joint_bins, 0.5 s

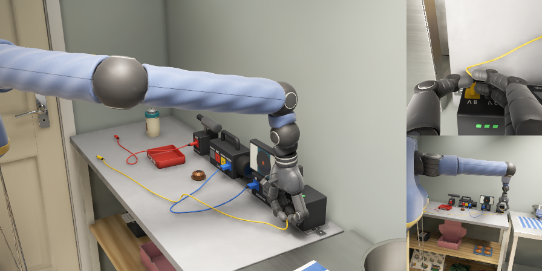R joints 106 76 -123 71 -70 8 6, 671 -887 48, 8 -1 -100, 18 98 0, 0, tips 0 -14 159, 15 4 160, -15 11 160. Torso joints 766. Camera -310 -1786 835, 56 74 -37, 79 -62 -3

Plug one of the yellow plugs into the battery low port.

128 129 128 129 128 128 128 21 128 117 132 128 144 131 128 139 130 128
